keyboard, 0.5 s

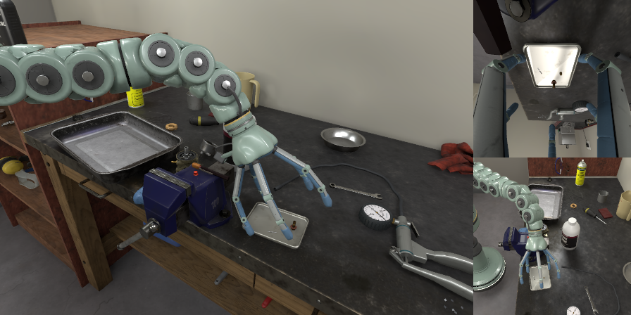R 122 400 462, 52 82 -25, 85 -46 24, 165, tips 0 -93 191, 88 -29 191, 51 71 193, -51 70 193, -82 -27 193. Camera 456, 1 51 86, 100 -3 0

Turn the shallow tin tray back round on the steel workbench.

> z2 thumb 0 -5 -1 index 6 0 -1 middle 1 -1 0 ring 0 -1 0
